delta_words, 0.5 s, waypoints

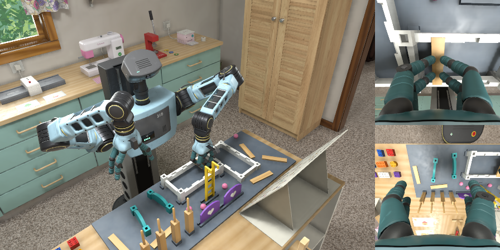R -209 638 714, 0 100 0, 75 0 66, 112, tips 19 -66 131, 19 66 131, -19 66 131, -19 -66 131. L 31 855 943, -1 100 -2, -75 -2 -66, 7, tips 19 12 129, 19 -11 130, -19 -11 129, -19 11 129. Base. Camera 923, -2 57 82, 100 4 0

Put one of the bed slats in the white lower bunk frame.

R right 0t500500500i500500500m500500500r500500500 L down 1 tipaway 1 tipright 1 close 7t500496498i500509494m500508496r500491496 B500500500
